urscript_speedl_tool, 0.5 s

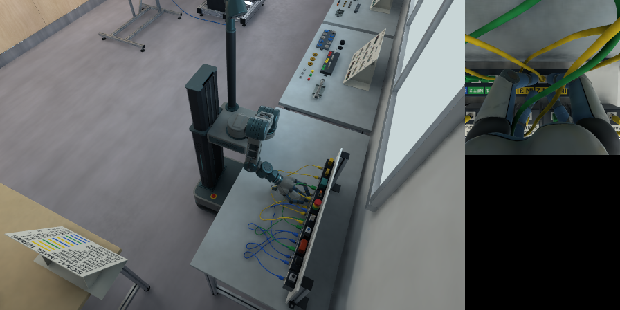R 364 1307 681, 82 42 -39, 58 -64 51, 31, tips 0 -25 158, 25 0 157, 0 25 157, -26 0 158. Base. Camera 1385, -1 81 59, 100 1 0

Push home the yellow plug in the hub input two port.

speedl(in_tool([-0.006, 0.003, 0.024, 0.00, 0.00, 0.00]), a=5)
rq_move(206)
set_thumb([0.000, 0.001, -0.002])
set_index([0.000, 0.000, 0.000])
set_middle([0.000, 0.000, 0.000])
set_ring([0.000, 0.000, 0.000])
set_base([0.000, 0.000, 0.000])
